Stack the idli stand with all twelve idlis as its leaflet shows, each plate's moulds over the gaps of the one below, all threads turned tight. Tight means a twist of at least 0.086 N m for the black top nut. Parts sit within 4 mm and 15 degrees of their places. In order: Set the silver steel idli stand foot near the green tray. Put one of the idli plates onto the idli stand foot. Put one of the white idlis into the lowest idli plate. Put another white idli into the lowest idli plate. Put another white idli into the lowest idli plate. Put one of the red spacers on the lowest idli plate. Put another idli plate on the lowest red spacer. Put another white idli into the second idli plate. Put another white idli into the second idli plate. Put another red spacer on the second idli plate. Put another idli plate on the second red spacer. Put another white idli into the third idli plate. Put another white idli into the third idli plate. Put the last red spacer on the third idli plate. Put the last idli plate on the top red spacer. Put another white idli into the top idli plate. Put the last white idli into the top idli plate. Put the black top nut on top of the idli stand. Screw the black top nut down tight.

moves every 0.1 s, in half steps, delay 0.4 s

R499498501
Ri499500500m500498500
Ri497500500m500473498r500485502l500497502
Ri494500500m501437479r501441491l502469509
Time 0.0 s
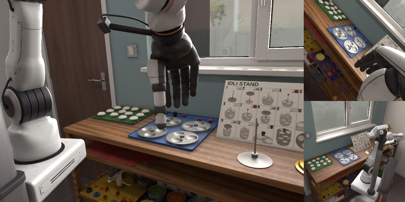C515 R508544389500600500521500598136t521485675i530648677m506649678r482650673l460647646e423458415

Ri493500499m502424446r502417458l509424494
Rm503447440r503432425l510415454
Rm502479459r502471436l506448436
Rr501495468l501487452
R498500504m500499491l500501482
Ri500501500m500500493r501500497l501502492
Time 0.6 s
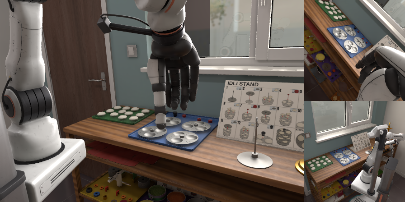C515 R508544389500600500521500598109t521484675i524647677m507583652r483586659l464606654e423458414

R501500513t500506501i500496500
R506498527500502503500t500511501i500490500
R515498551501504504500t500514501i500488500
R525500579501506504500t500513500i500489500
R528500597501508507500t500513500i500488500
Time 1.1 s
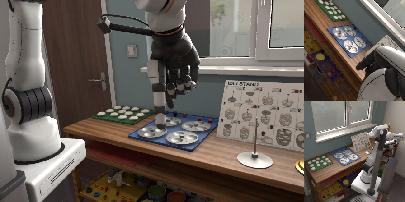C515 R508544389500600500521500598097t521484675i522643678m509562607r486557595l469555588e423458415

R529498601501510507500t500513500i500489500
R531498603503510506500t500513500i500489500
R532498601504508504500t500511500i500488494
R531498600504508504500t500509497i500488488
R531500603504510504500t500509492i501489481
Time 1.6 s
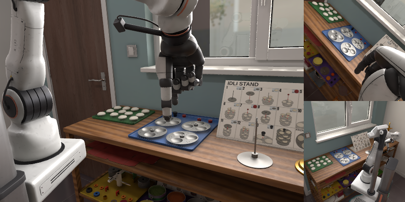C515 R512544402496600501525500597072t522502677i522628678m509562605r486557594l470556585e423458419

R529500601504510504500t501510484i502490485
R532498601506508503500i502490491
R531498600506508503500t500504491i500497498
R532498601507510504500t500505493i500497500
R532500601505510506500i500498500
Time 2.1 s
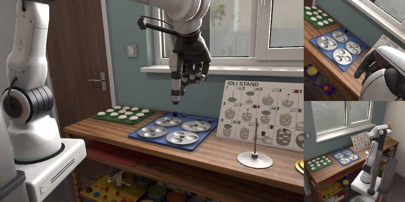C515 R521544429488599502533502594042t522521675i522606669m509562605r486557594l470556585e426458424

R531500600504510504500
R529500601506510503500t501502499
R531498600506510503500t501502500
R531498597506510503500t501505500
R531498600507510504500t500503499i500498499r500500499l500500499
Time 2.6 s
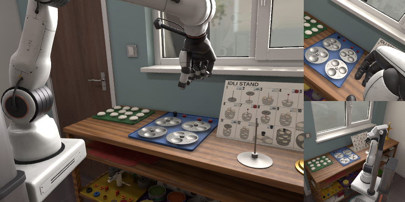C515 R529544457481598507540501592026t523532657i524596657m509562605r486557594l470556585e433460430

R531498600507510504500t501504498i501495498m500500496r499501496l500500497
R531500600506510503500t500500499i500499500m500500501r499500500l500499500
R532498601507510502500t500502500i500498500m500500499r499500500l500500499
R531498600508510503500t500500501i500502501m500500503r500500502l501500502
R531498597507510504500t500500501
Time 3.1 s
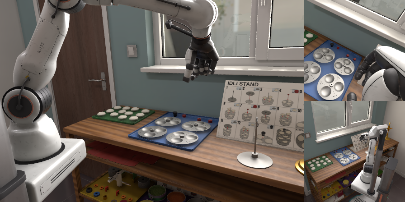C515 R539545487475596512549502587019t524537655i524595656m509562605r486557594l470556585e442464437

R530500596506508503500
R524498581507508502500r500500501
R517498556506506500500
R509498527504504499500
R501498510
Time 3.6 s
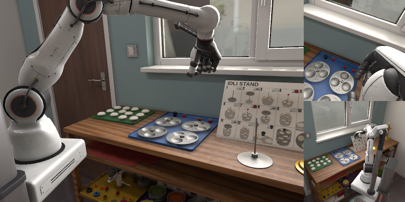C515 R548545514470594518555502583017t524539654i525594656m509561605r486557593l470556585e452472446

hold
R500496497501502499500
hold
hold
R496498498 B500497495
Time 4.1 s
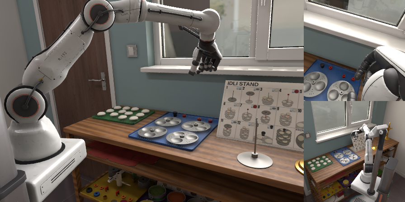C515 R552545528469593521558501581018t524539655i525594656m509561606r486557594l470556585e458478452

B499490482
B498481466
B496474452
B495468441
B495464435
